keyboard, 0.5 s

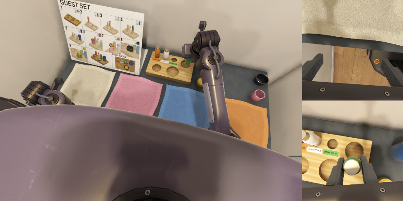R 191 552 456, 1 90 43, 100 0 -2, 29. L -387 635 202, 0 100 0, 97 0 -24, 110. Base. Head 14 68. Camera 1477, 0 93 38, 100 0 0

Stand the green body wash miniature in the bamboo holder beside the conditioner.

R> a52 f25 w53 x5
